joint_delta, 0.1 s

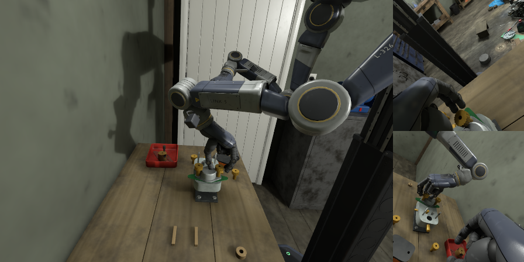R joints 42 12 -3 100 60 -110 -76, 396 -257 227, 16 27 -95, 48 82 31, 10, tips 15 29 125, 15 65 125, 6 43 74, -10 40 66, -21 39 59. L joints -11 47 -35 40 43 -115 -149, 428 37 113, 0 0 -100, 100 -7 0, 32, tips 15 -23 124, 24 -70 126, 7 -70 125, -10 -40 66, -21 -39 58. Torso joints 785. Base. Camera 534 518 430, -6 -92 -39, -100 4 6

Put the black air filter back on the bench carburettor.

R500500500500500500500510t500490502i500512503m499501512r500500500l500499499 L500500500500500500500501t500500500i500500500m500500500r500500500l500500501 B500500500
